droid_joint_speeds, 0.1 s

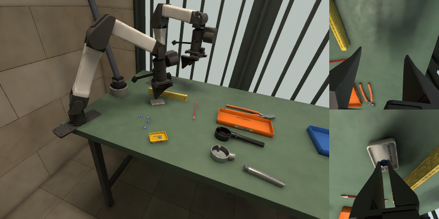R joints 62 25 90 55 92 12, 236 36 845, 11 14 -98, -76 65 0, 13. L joints 2 -4 99 84 90 -1, 270 291 960, 0 0 -100, 5 100 0, 75. Camera 678 -583 1272, -44 71 -55, 83 55 6

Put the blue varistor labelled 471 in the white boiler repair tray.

[0.00, 0.00, 0.02, -0.04, 0.00, 0.01, 0.85, 0.00, 0.00, 0.00, 0.00, 0.00, 0.00, 0.00]
